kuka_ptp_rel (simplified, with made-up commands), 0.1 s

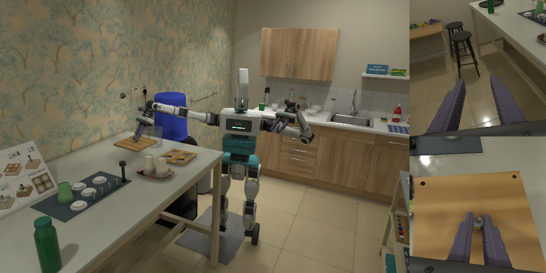R joints 115 40 -99 20 -95 76 6, 662 -619 1216, 50 -28 -82, -47 -88 1, 16. L joints 76 62 -22 109 -98 81 15, 540 292 1339, 83 -38 -41, -42 -91 0, 42. Torso joints 395. Base. Camera 2339 325 1920, -91 -25 -34, -27 96 2

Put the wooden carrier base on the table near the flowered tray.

R: PTP_REL {A1 -1.64, A2 1.75, A3 -2.07, A4 3.56, A5 -0.21, A6 -2.33, A7 4.95}
R: GRIP(0.3)
L: PTP_REL {A1 0.28, A2 -0.21, A3 -0.15, A4 -0.17, A5 -0.10, A6 0.17, A7 0.00}
SET_torso({t1 -0.9})
